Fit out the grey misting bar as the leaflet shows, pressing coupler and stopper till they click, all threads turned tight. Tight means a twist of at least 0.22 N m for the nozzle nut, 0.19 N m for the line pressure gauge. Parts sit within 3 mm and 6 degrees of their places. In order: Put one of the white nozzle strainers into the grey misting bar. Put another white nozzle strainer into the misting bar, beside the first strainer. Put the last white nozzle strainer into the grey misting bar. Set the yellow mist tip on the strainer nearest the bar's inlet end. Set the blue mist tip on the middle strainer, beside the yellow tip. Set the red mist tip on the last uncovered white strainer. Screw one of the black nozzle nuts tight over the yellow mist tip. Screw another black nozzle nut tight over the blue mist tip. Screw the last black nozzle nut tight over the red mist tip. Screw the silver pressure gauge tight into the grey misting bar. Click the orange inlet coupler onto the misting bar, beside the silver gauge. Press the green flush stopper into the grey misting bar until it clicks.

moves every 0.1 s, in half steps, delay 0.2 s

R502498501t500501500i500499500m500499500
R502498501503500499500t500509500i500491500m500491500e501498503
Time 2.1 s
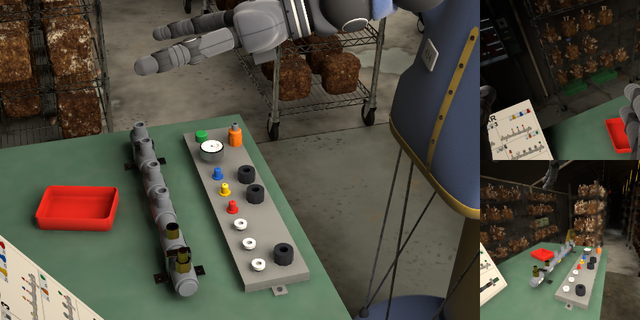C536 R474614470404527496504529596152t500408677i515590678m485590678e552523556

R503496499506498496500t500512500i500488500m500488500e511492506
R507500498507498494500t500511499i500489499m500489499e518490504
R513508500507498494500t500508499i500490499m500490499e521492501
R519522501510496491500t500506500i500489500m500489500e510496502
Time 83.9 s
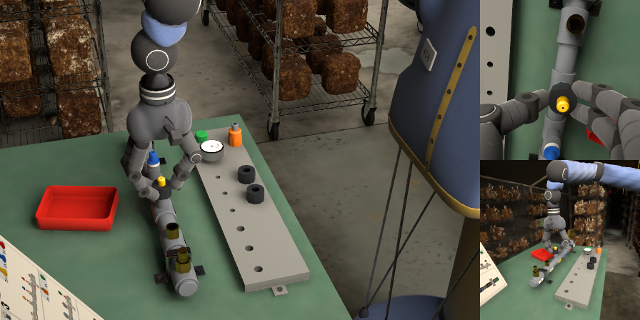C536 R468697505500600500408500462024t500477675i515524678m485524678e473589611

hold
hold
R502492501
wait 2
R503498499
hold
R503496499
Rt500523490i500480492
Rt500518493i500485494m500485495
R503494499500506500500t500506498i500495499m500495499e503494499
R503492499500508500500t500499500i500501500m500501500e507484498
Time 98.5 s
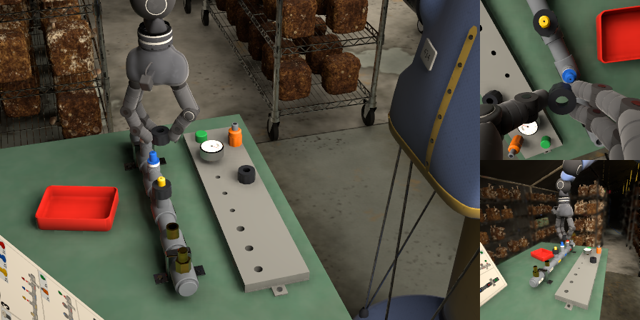C536 R465685529500600500402500522024t500476676i515523677m485522678e502544620

R503498499
R500500496
R494502487
R491504484
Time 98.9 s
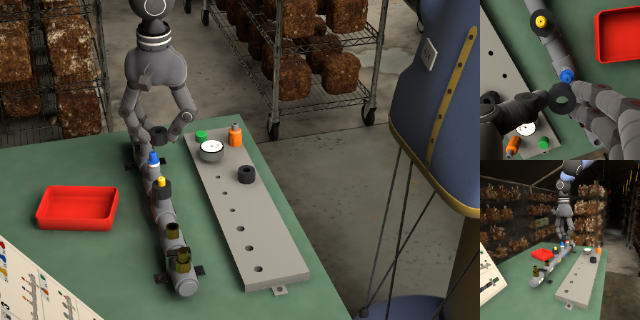C536 R464685529500600500402500522024t500476676i515523677m485522678e502544620

R493506485
R496508488
R497508490
R500508496
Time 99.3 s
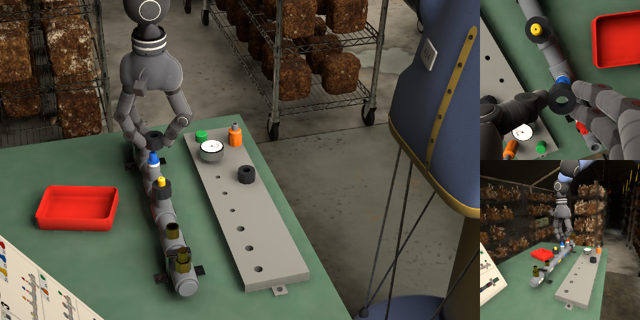C536 R462686526500600500402500521024t500476676i515523677m485522678e501545617

R501510498
R503514499
R503518499
R503522499
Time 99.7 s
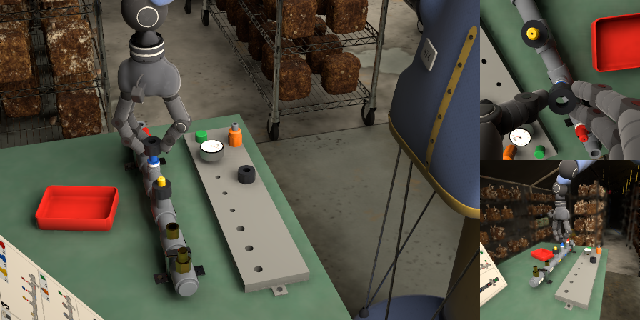C536 R462688525500600500402500522024t500476676i515523677m485522678e499547616

R503524499
R503522499
R503516499e492510493
R503510499
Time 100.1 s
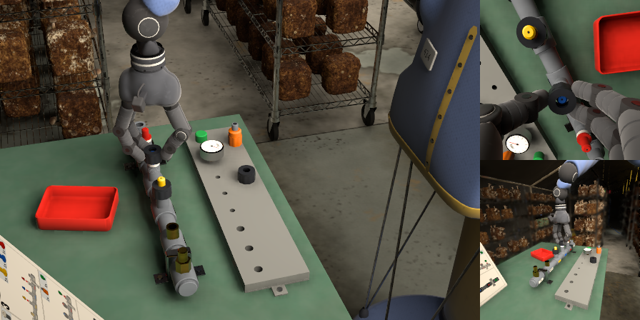C536 R462694525500600500402500521024t500476676i515523677m485522678e497549615

hold
hold
R503500499500540500500e475530516
R503500497500582500500
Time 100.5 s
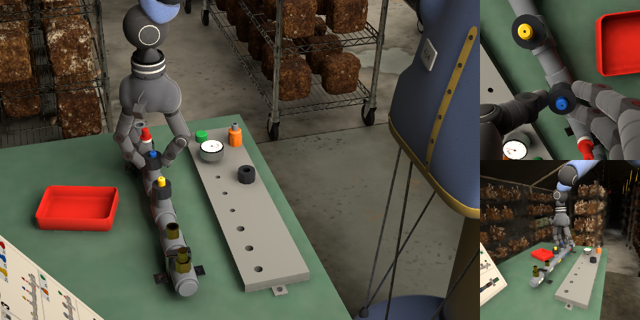C536 R462696525499600500402499522024t500476676i515523677m485522678e496550614

R501500498498600499500
R501500498498602499500
R501500498500604500500e478532513
R501500498500602500500
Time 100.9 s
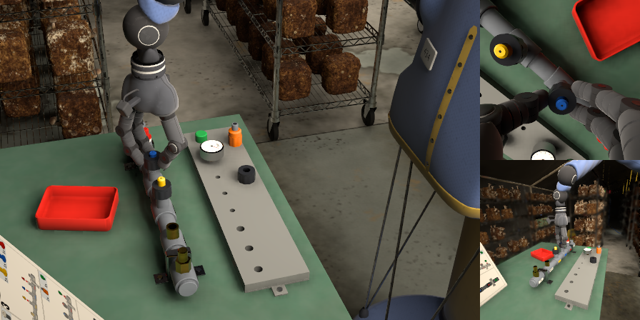C536 R461696525499600500429500570024t500476676i515523677m485522677e490558619

R499500497500602500500
R498500499500602500500e479532511
R498500499500600500500
R498500499500602500500
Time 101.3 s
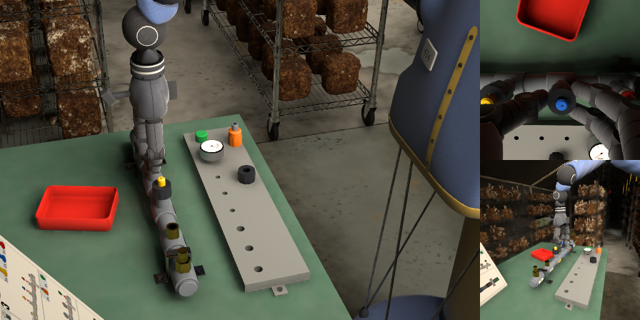C536 R461696525499600500486500599024t500476676i515523677m485522677e487562621

R497500501498602499500e482532514
R499500502498602499500
R499500502500602500500
R499500502500602500500e483532511
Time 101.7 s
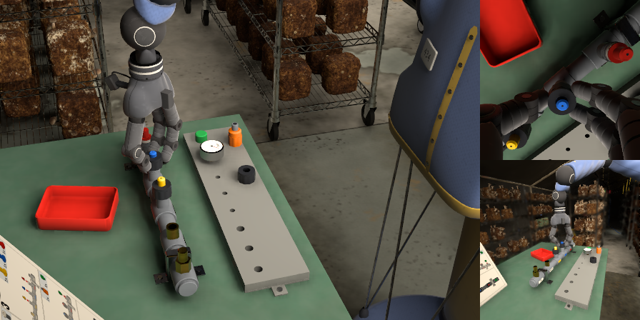C536 R461696525500600500557500582024t500476676i515523677m485522677e484568623

R499500502500600500500
R500500504500600500500
R500500504500602500500e485528511
R500500504500602500500
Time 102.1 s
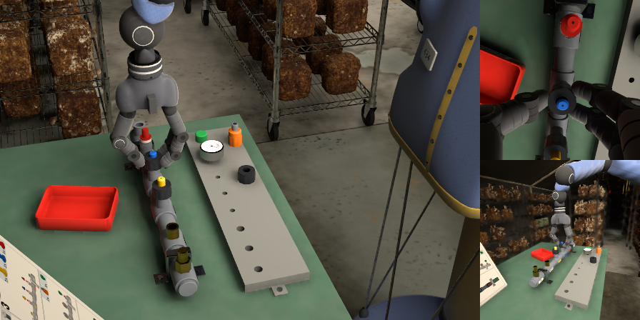C536 R460696525500600500597500523024t500476676i515523677m485522677e481574626

R502500505500602500500
R502500505500602500500e489528511
R503500503500600500500
R503498503500596500500
